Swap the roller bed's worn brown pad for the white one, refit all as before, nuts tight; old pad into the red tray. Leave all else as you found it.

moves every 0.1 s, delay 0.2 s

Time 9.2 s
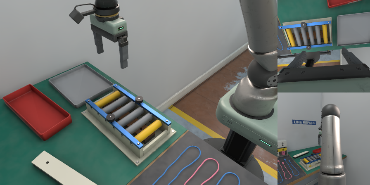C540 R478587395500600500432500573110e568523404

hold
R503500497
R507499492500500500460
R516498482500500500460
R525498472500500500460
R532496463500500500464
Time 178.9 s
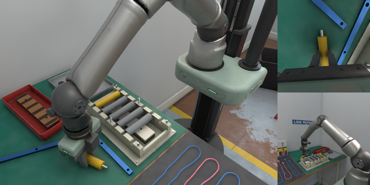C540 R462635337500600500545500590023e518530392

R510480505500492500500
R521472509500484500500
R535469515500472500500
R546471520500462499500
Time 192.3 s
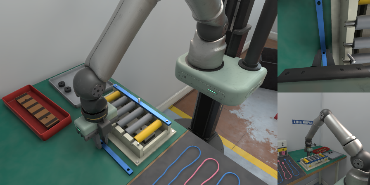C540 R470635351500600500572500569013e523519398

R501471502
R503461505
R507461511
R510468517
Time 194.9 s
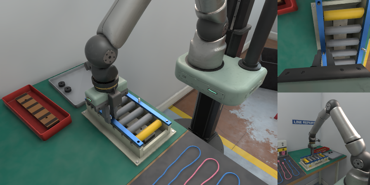C540 R478621363500600500573500569013e532506409

R500503500
hold
hold
R500500500
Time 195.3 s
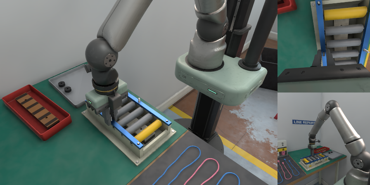C540 R478623363500600500572500569013e532507408

hold
R500500500500500500511
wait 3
R500497501
R498490502501499500500
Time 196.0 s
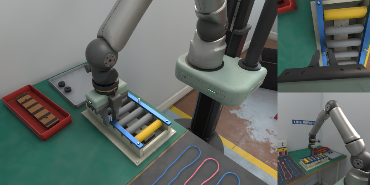C540 R478623363500600500572500569024e532507408

R493486507501495500500
R486488514500489500500
R478493523500483500510
R470497531500477500500
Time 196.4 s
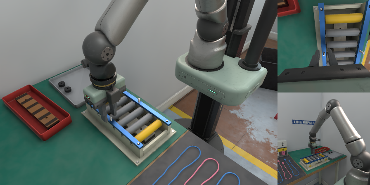C540 R474618367500600500566500575024e531505412

R464500537500472500500
R460503542500469500500
R458505543500467500500e471507526
R458506543500467500500
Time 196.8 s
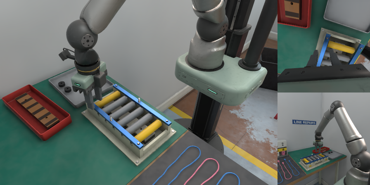C540 R459618383500600500531500595034e523506420

R457507543500467500500
R458509542500467500500
R458510543500468500500
R459510543500468500500
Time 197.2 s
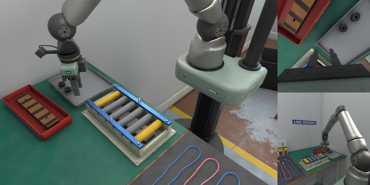C540 R441621403500600500480500598034e510512432

R463508538500471501500
R469507532500476501500
R477505523500482500500
R485503515500488500500
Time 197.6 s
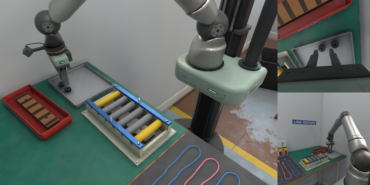C540 R424625420500600500441500580034e499520443

R493501508500494501500
R497500503
R499500500500499500500
hold
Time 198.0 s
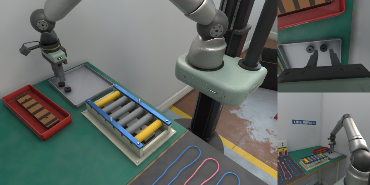C540 R420626424500600500432500573034e497523445

hold
R501510499
R500520499
R500520499
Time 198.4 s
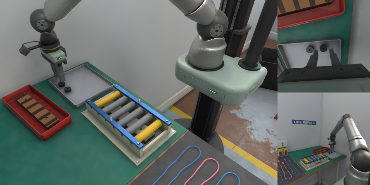C540 R420627424500600500431500573034e496523445

R500514500
R501508500
R500503500501500500466
hold
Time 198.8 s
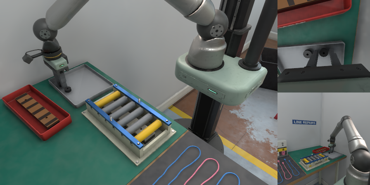C540 R420634424500600500431500573034e494526445

hold
R500500501
R500499501
R501493500
R503484498500497500500
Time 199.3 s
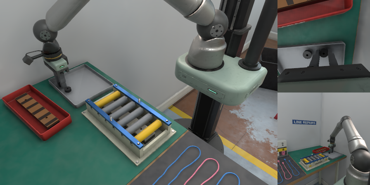C540 R420634424500600501431499573024e494526444

R514472493500482500500
R526463487500466500500
R536462482500454499500
R541469480500447499500
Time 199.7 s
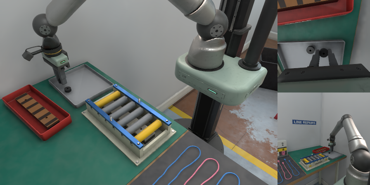C540 R425625422499600500419499558024e501518446

R543482480500445499500
R543493479500445499500e519484511
R543499479500444499500e516488510
R543499479500444500500e515489508
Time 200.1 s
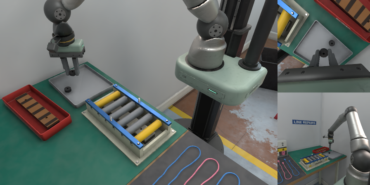C540 R443614413500600500402500481024e512508450

R543500478500444500500
R543501479500444499500
R543500479500444499500
R543500479500444499500
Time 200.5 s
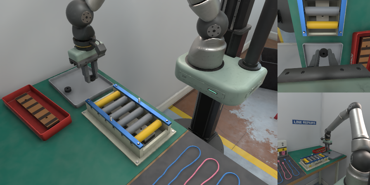C540 R464614402500600500461500408024e518503453

R542500479500445499500
R542500479500445499500
R543501479500444500500
R542503480500446500500e494504505
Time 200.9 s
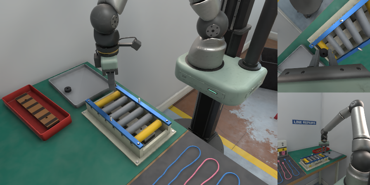C540 R481613393500600501535501406024e521501454

R535505484500456499500e480514510
R524507488500468499500e472520513
R512505494499483499500e480515509
R504502498e493506504
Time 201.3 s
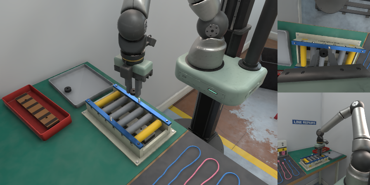C540 R497615385499600501589501454024e514506457

R501500500500500500500
hold
hold
R499501500
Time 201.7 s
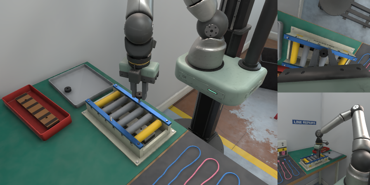C540 R499616384500600500593500463024e513507458

hold
R500503500
R500504500
R500504500
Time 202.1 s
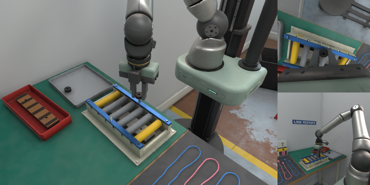C540 R499617384500600500593500463024e512508458

R500504500
R500504500
R500504500
R500504500
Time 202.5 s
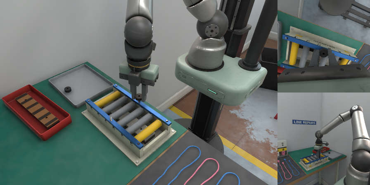C540 R499618384500600500593500463024e512508457

R500504500
hold
hold
R500501500500524500500
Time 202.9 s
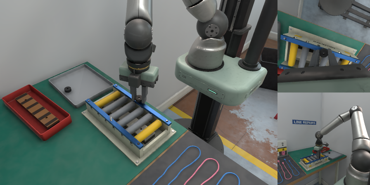C540 R499620384500600500593500463024e511509457

R500501501500549500500
R501501501500558500500
R501501501500559500500
R501501501500558500500
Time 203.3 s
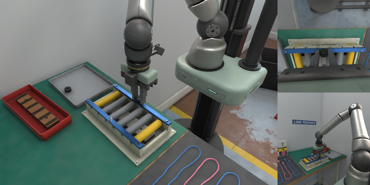C540 R499620384500600500556500417024e517504452

R501501500500558500500
R501501500500558500500
R501501500500558500500
R501501500500559500500
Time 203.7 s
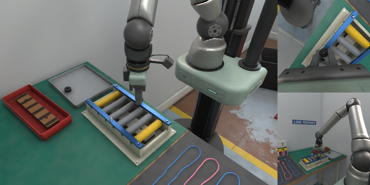C540 R499620384500600500471500404024e526499444

R501501500500559500500
R501501500500558500500
R501501500500558500500
R500501499500558500500
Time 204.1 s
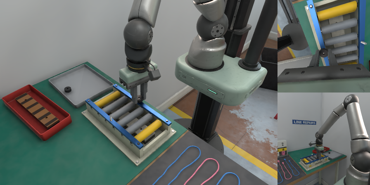C540 R499620384500600500407500463024e532497439

R500501499500558500500
R500501499500558500500e506499492
R500501499500558500500
R500501499500558500500
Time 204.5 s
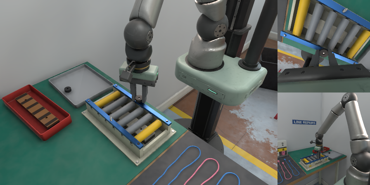C540 R499620384500600500413500550024e536495434

R500501500500558500500
R499501500500558500500
R499501500501558500500
R499501500501558500500
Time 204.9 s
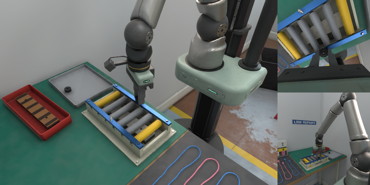C540 R500620384500600500485500599024e540495431

R499501500500558500500
R499501500500558500500
R500501501501558500500
R500501501501558500500e504500495
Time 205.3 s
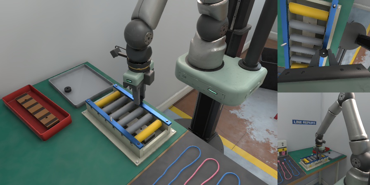C540 R499620384500600500567500574024e543495427

R500501501500558500500
R500501501500558500500
R500501501501557500500
R500501501500549500500
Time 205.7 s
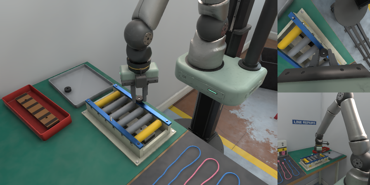C540 R499620384500600500600500494024e545495425

R500501501500541500500
R500501501501536500500
R500501501500523500500
R501501501500508500500
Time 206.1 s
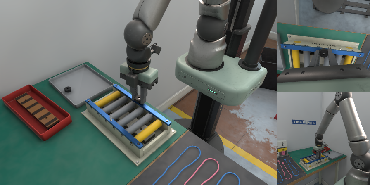C540 R499620384500600500574500433024e548495422

hold
hold
R500500500500500500500
hold
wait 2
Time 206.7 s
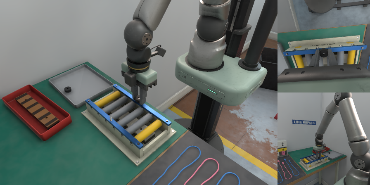C540 R499620384500600500568500427024e548495422

R500500500500499500510
R500500500500500500508
R500500500500500500500
hold
R500500500500494500500
R500500500501472500500
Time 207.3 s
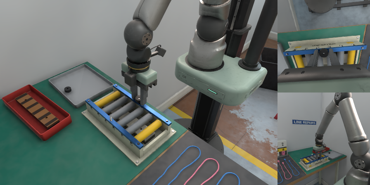C540 R499620384500600500569500427032e548495422

R501501501501451500500
R500501501500443499500
R500500500500442499500
R500500499500443500500
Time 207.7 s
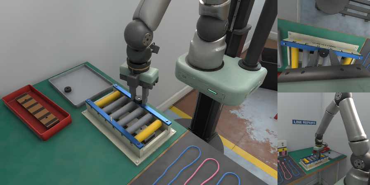C540 R499620384500600501598500482032e546495424

R500500500500442500500
R500500501500441500500
R500500500500442499500
R500500500500442499500
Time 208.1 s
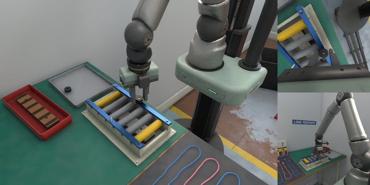C540 R499620384500600501583500556032e544495427

R500500500500442500500
R500500500500442500500
R500500500500442499500e490501509
R500500500500442499500
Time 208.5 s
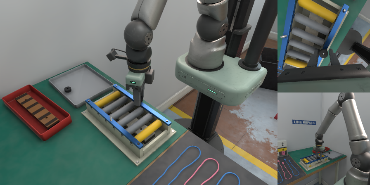C540 R499620384500600500508500600032e541495429

R500500500500442500500
R500500500500442500500
R500500500500442500500
R500500500500442500500
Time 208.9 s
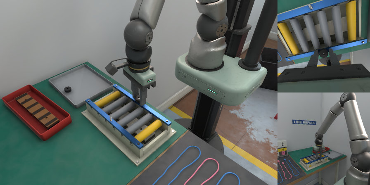C540 R499620384500600500427500568032e537495433

R500500500500442500500
R500500500500442500500e488503512
R500500500500442500500
R500500500500442500500
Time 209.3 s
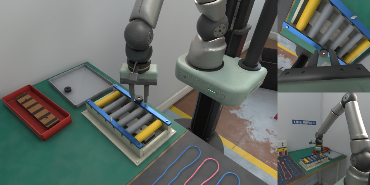C540 R499620384500600500403500474032e533496437

R500501500500442500500
R500501500500442500500
R500500500500442500500
R500500500500442500500
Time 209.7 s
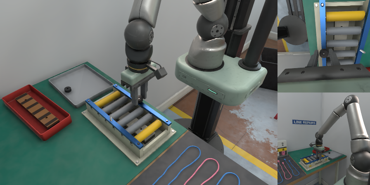C540 R499620384500600500450500414032e528498443

R500500500501442500500
R500500500500442500500e479512518
R500500500500448499500
R499500501500469500500
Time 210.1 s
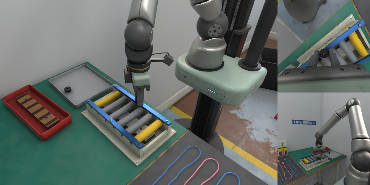C540 R499620384500600501537501407032e520502449

R500500499500490500468
R501500500
hold
hold
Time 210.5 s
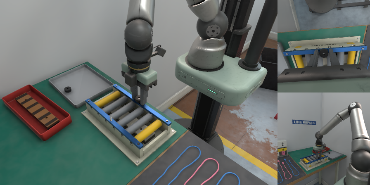C540 R499620384500600500570500428024e517504452

R500500500500507500500
R500501500500528500500
R500501500500548500500
R500501500500557500500
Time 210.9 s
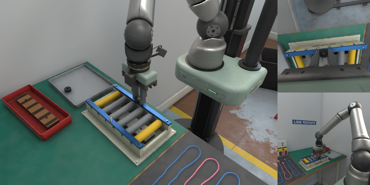C540 R499620384500600500554500416024e519503450

R500501500500559500500
R500501500500558500500
R500500500500558500500
R500500500500558500500
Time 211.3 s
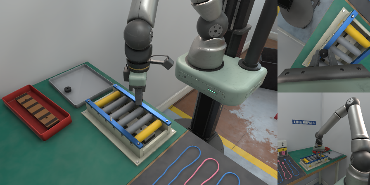C540 R499620384500600500459500409024e527499443

R500500500500558501500
R500500500500558501500
R500500500500558500500
R500500500500558500500
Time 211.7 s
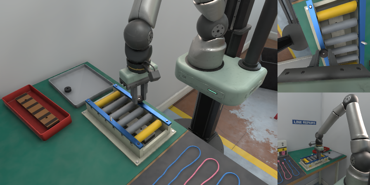C540 R499620384500600500406500465024e533496438

R500500500500558501500
R500500500501558500500
R500500500501558500500
R500500500500558501500
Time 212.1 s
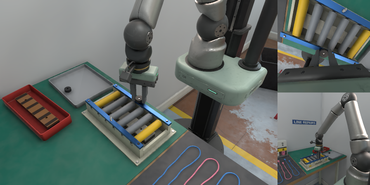C540 R499620384501600500414500551024e537495433

R500500500500558501500e506499495
R500500500501558500500
R500500500501558500500
R500500500501559500500
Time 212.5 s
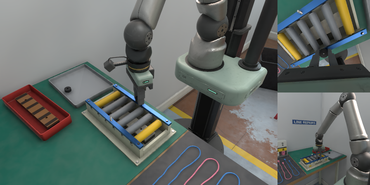C540 R499620384500600500486500599024e540495430

R500500500501558500500
R500500500501558500500
R500500500501558500500
R500500500501558500500
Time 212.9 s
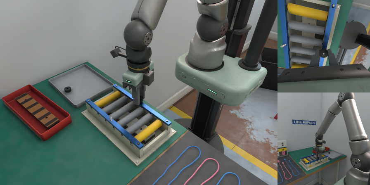C540 R499620384500600500569500572024e543495427

R500500500501558500500
R500500500501558500500
R500500500500558500500
R500500500500558500500
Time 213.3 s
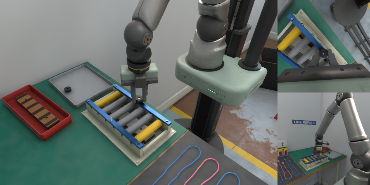C540 R499620384500600500600500491024e546495424

R500500500500553500500
R500500500500531500500
hold
R500500500500501500500
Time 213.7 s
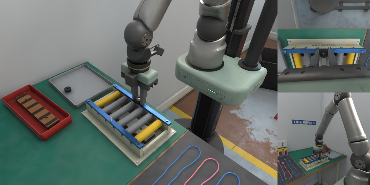C540 R499620384500600500569500428024e549495421

hold
R500500500500500500510
R500500500500500500508
hold
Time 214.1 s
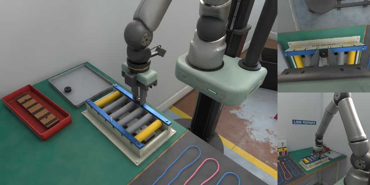C540 R499620384500600500569500427034e549495421

hold
R500500500500494500500
R500500500500472500500
R500500500500452500500
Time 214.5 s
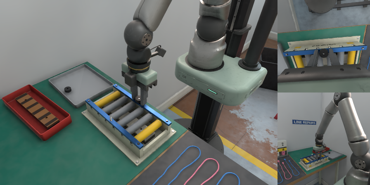C540 R499620384500600500571500430032e549495421

R500500500500444500500
R500500500500442500500
R500500500500441500500
R500500500500442500500
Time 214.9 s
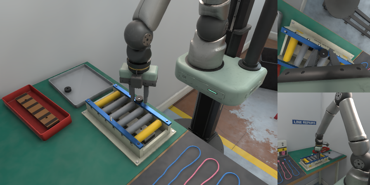C540 R499620384500600500600500503032e546495424

R500500500500442500500
R500500500500442500500
R500500500501442500500e490501509
R500500500501442500500
